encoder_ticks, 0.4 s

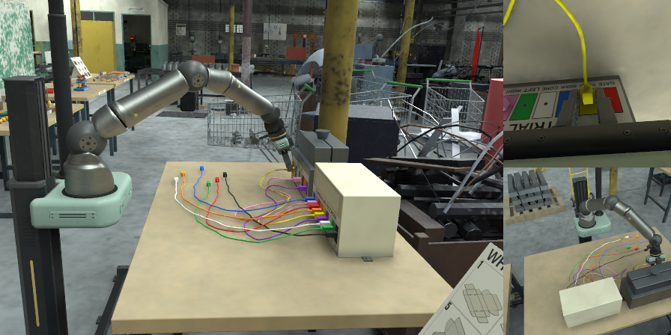R joints -18 55 15 66 -32 44 44, 718 289 68, 38 1 -93, 0 100 0, 23. Torso joints 536. Base. Camera 408 -1395 533, 9 96 -27, 100 -9 3
1846,2671,2224,2797,1686,2545,2553,23,536,0,0,2048

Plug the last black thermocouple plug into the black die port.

1851,2642,2232,2818,1692,2553,2542,28,536,0,0,2048
